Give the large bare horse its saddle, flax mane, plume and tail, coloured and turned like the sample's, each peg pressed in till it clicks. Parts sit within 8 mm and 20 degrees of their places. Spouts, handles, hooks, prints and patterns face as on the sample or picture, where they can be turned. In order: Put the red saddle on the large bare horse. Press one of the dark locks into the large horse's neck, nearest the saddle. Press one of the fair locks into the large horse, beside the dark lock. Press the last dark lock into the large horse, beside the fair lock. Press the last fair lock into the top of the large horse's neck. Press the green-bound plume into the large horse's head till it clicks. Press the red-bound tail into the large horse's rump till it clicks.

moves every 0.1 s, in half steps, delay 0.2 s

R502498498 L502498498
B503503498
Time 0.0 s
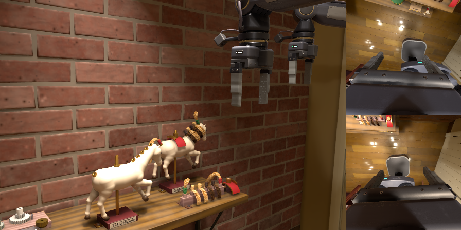C507 R606502503500600500570500571110e680456483 L547514428500600500570500571110e587455361

B511511493
B521523487
B531533481
B538540476
B543544473
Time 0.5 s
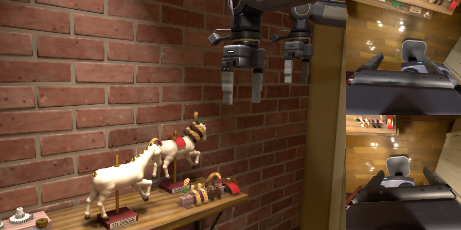C507 R601502504500600500572500569110e676456482 L540513431500600500572500569110e580455362

B542544473
B539540476
B532533480
B523524486
B512513492
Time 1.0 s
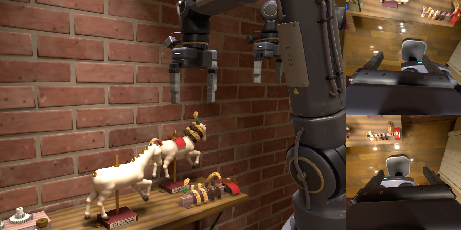C507 R579502508500600500578500563110e654456480 L512514441500600500578500563110e547455369

hold
hold
hold
hold
hold
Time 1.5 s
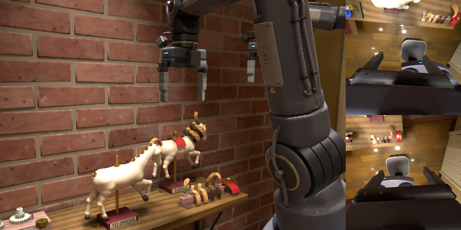C507 R577501509500600500579500561110e647456479 L508513443500600500579500561110e538455371

hold
hold
R515498495 L510506512
R530500492 L519518528500502500460
R551500488 L532532552500510500460
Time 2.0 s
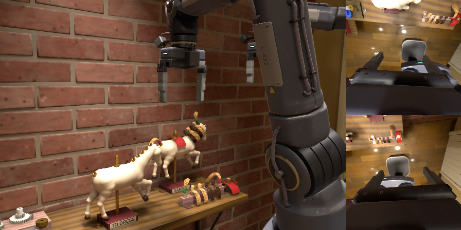C507 R576502510500600500579500561110e647456480 L507514444500600500579500561110e538455371

R571500484 L543542570500518500460
R584498480 L550548584500532500500
R584498480 L552552586502542500460
R575498481 L553554590502550500460
R560498484 L551554588502554500468
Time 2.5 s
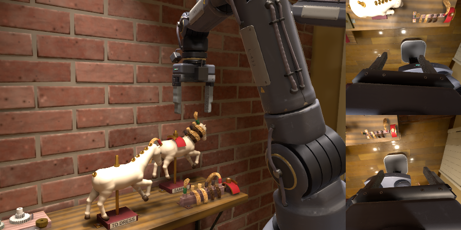C507 R592502506500600500579500561110e658455471 L516524460500600499588500547081e533455382

R543498488 L551554588502556500500
R528498491 L551554588502556500500
R516500493 L551554590500556500500
L553554590500556500500
R502498498 L553554590502556500500
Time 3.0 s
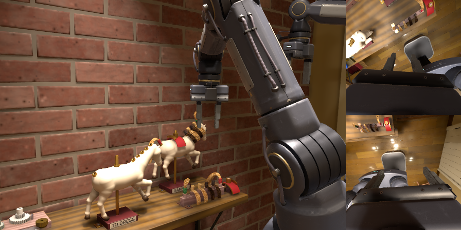C507 R604502503500600500579500561110e668455461 L530538483500600500600500501042e529459405

L553554588502556500500
L551554588502554498500
L551556590502556498500
L548556585502554500500
L548562583502552500500
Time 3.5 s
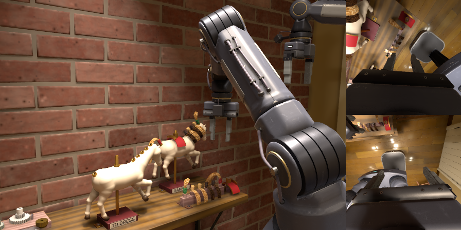C507 R604502503500600500579500561110e668455460 L543552507500600499588500453042e529471430

L542574572502544500500
L533584558502534500500
L521586537502522500500
L510576520502510500500
L505558507
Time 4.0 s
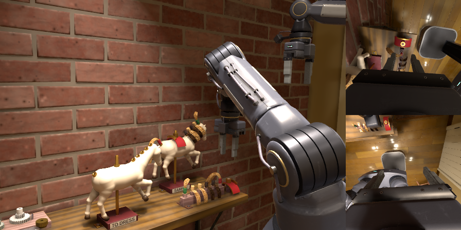C507 R604502504500600500579500561110e668455460 L554571526500600500564500423042e535489451

L500536502
L498516498
L498504498500500500500
hold
L500498498
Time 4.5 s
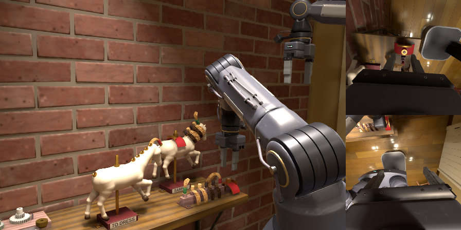C507 R604502503500600500579500561110e668455460 L555582527500600500562500421042e537496456

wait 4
R499498494 L499496496
L499496494
hold
hold
hold
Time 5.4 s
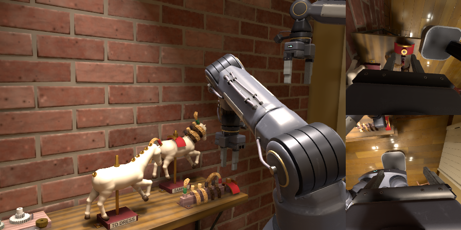C507 R604502503500600500579500561110e669455460 L555582527500600500562500421042e537496456

L499512496
L500528492
L500546490
L500550492
L499546494500502500500
L498530498
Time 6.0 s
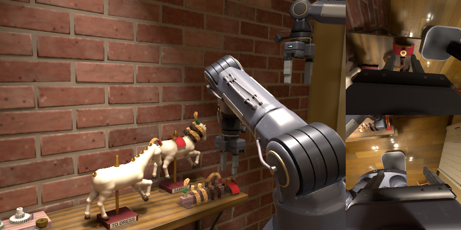C507 R604502503500600500579500561110e669455460 L554587526500600500562500421042e536497457

L500514498
L500502498
hold
L500498498502500500460
L500498498500500500460
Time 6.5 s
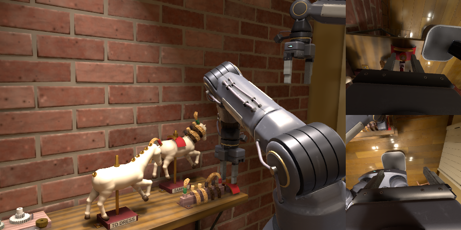C507 R604502503500600500579500561110e669455460 L554595526500600500561500421042e536501458

L500498498500500500460
hold
L500498498500500500462
hold
L501498496
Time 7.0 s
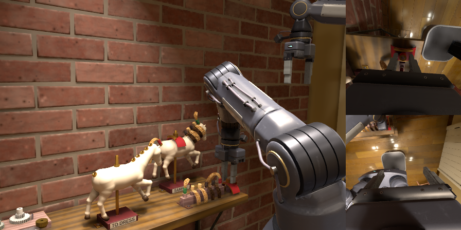C507 R604502503500600500579500561110e669455460 L554595526500600500561500421031e536501458

hold
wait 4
L500482498
L500464498500500500500
L500442498
L498430498
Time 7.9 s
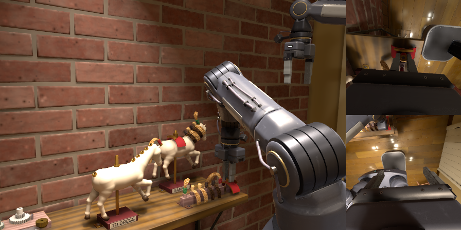C507 R604502503500600500579500561110e669455460 L554593526500600500561500421018e536500458

L496408497500498500500e496464479
L493394493500492500500e495460474
L480384486500478500500
L468390475500462500500
L458404467500444500500
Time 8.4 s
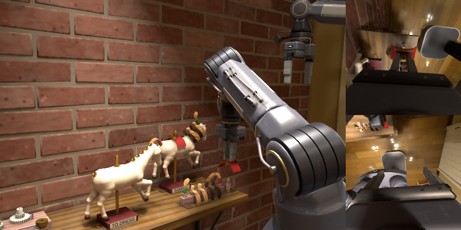C507 R604502503500600500579500561110e669455460 L554571526500600500564500423018e536492453

L451424461500434500500
L445444458500430500500
L442454455500430500500
L442464455500432500500
L440466455500430500500
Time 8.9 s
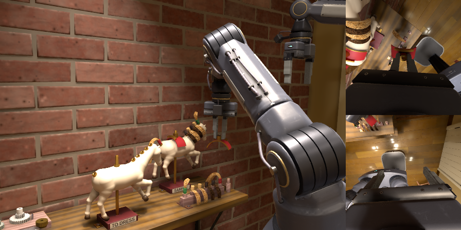C507 R604502503500600500579500561110e669455460 L542551517500600500594500466018e533479442

L438468455500430500500
L440468453500430500500
L440470453500430500500
L442468455500430500500
L440468455500430500500
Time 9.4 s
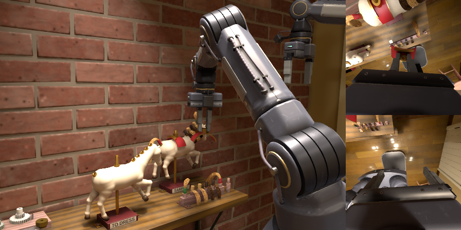C507 R604502503500600500579500561110e669455460 L526543506500600500596500527018e530470430

L438470455500430500500
L436472452500430500500
L438474455500432500500
R500498498 L438476455500430500500
L436480454500430500500
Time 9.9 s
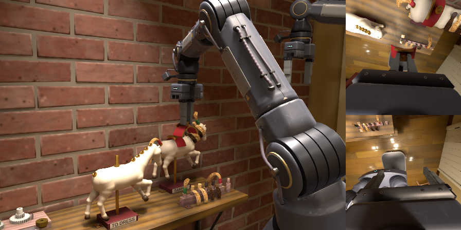C507 R604502503500600500579500561110e668455460 L510535495500600500562500578018e528465420

L434484454500430500500
L432486455500430500500
L433490456500432500500
L433492456500432500500
L430496455500430500500
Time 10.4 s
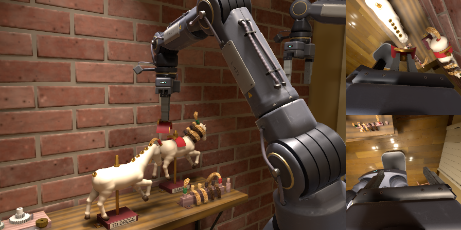C507 R604502503500600500579500561110e668455460 L494531484500600500505500600018e527463413

L424500452500430500500
L415504448500438502500
L409506445500448502500
L415512448500466500500
L431518457500482500500
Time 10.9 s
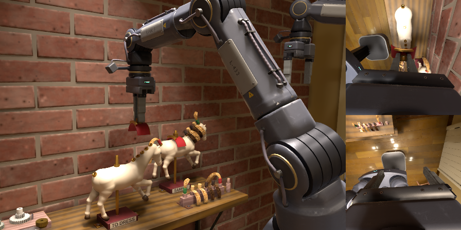C507 R604502503500600500579500561110e668455460 L474531472500600500449500586018e523464411

L455522472
L475520483
L493512493
hold
hold
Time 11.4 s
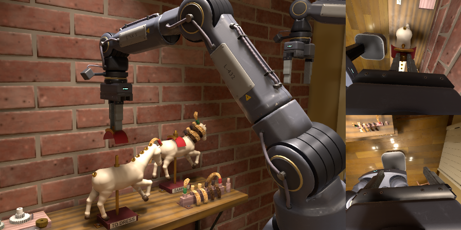C507 R604502503500600500579500561110e668455460 L460536464500600500439500579018e518467411

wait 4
L502498500500498500500
hold
hold
L502498498
hold
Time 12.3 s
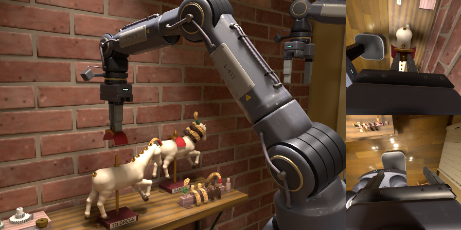C507 R604502503500600500579500561110e668455460 L460536464500600500438500579018e517467411

L502500498
L502514498
L502530498
L502548500
L504560501e485510501
L504558501502500500500e485510501
L500544498
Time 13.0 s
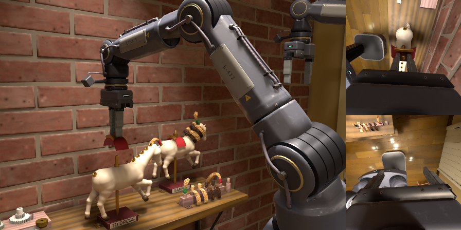C507 R604502503500600500579500561110e668455460 L461542464500600500438500579018e517468412

L502536498
L502532498
L500530498
L500530498
L502528498
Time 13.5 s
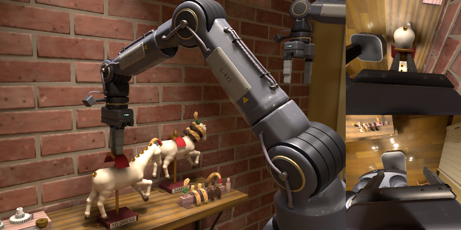C507 R604502503500600500579500561110e668455460 L461554465500600500438500579018e514470412

L502524498
hold
L500504498
hold
hold
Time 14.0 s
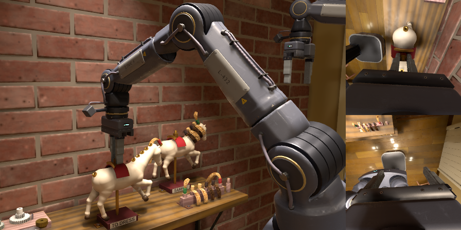C507 R604502503500600500579500561110e668455460 L461560465500600501438499579018e513472414

L502502498500502500524
L502500498
L502500498500500500500
hold
hold
hold
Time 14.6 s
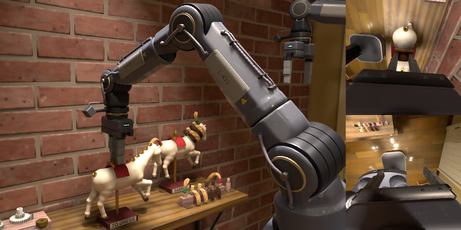C507 R604502503500600500579500561110e668455460 L461560464500600500439500579035e513472414

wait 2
L502484498
L502466498
L508444502
L517432508500500500484
L540434526
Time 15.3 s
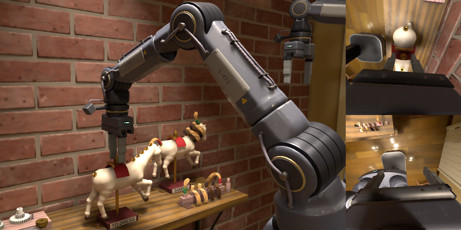C507 R604502503500600500579500561110e668455460 L461557465500600501439500579042e514471413

L563446543
L581462555
L588470559
L590474561502500500500
L590478561
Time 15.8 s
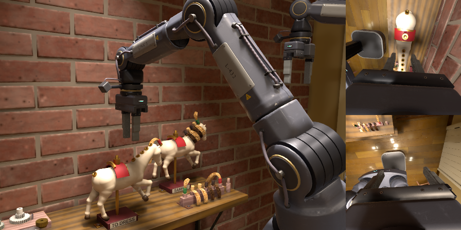C507 R604502503500600500579500561110e668455460 L470544471500600501439499579042e521466413

L592490560
L592504558
L591524553
L586542548
L580562539502502500500
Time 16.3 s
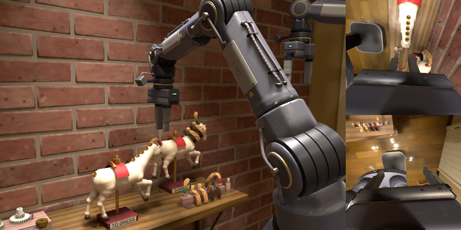C507 R604502503500600500579500561110e668455460 L495540488499600501439499579026e529464419

L575574534
L568578528502500500500
L566582528
L560582526
L552582523
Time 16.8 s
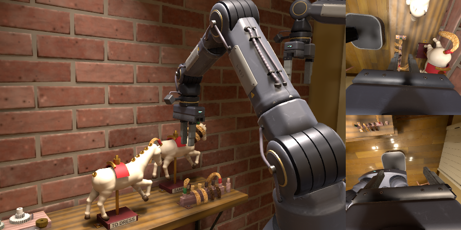C507 R604502503500600500579500561110e668455460 L515556499499600502439498579026e536467428

L542576517
L527566510
L513546507e497522524
L507532504e495516515
Le496508507
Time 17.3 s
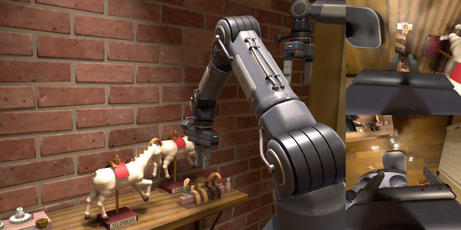C507 R604502503500600500579500561110e668455460 L527576504499600502439498579026e540473439

hold
L498498498
hold
hold
hold
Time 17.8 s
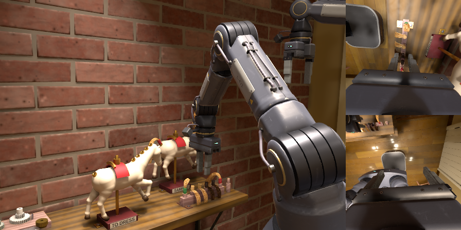C507 R604502503500600500579500561110e668455460 L528580505499600502439498579026e539475441

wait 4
L507510504
L516522511
L522540515
L518548514
L511544506500500502500
L504530501
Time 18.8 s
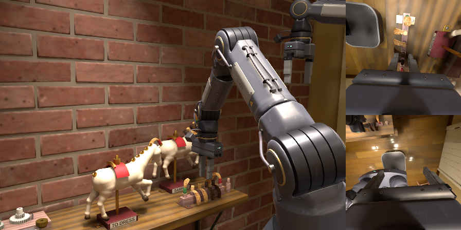C507 R604502503500600500579500561110e668455460 L531586508499600502439498579026e540478445

L500514500
L498504498
hold
L500498498502500500474
L500498498
hold
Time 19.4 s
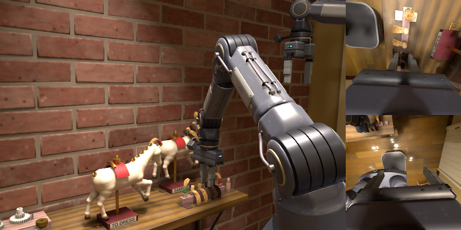C507 R604502503500600500579500561110e668455460 L532592509498600502439498579026e541482448

hold
hold
hold
hold
hold
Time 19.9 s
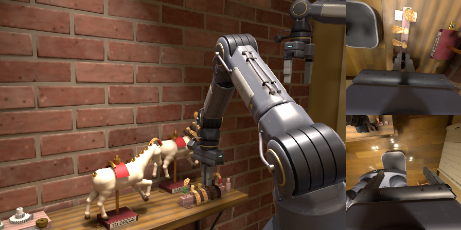C507 R604502503500600500579500561110e668455460 L532592509498600502439497579008e541482448

L500482498
L500460498
L500430498
L498406498
L495390495500500498500
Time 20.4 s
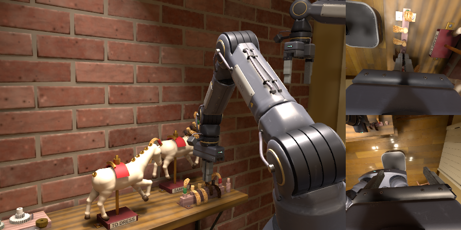C507 R604502503500600500579500561110e668455460 L532587509498600502439497579005e542480447

L488386489503500496500
L475386483506500493500
L460390476508500489500e464464436
L445404468509500486500
L430414461512500482500
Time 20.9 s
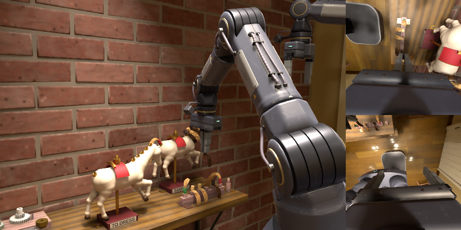C507 R604502503500600500579500561110e668455460 L528559506501600505439497579005e541469435

L423428456512500482500
L414436452512500482500
L412444449512500482500
L411454447512500480500
L407466444512500480500
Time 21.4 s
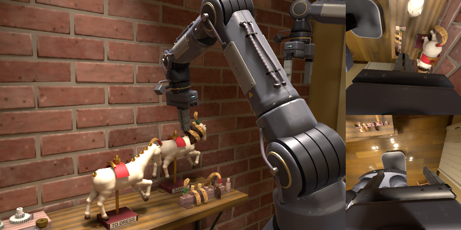C507 R604502503500600500579500561110e668455460 L510540496516597515439498579005e529464418

L408482442512502482500
L406498438514502482500
L407512436514500482500
L409524437512500482500
L414530440511500484500
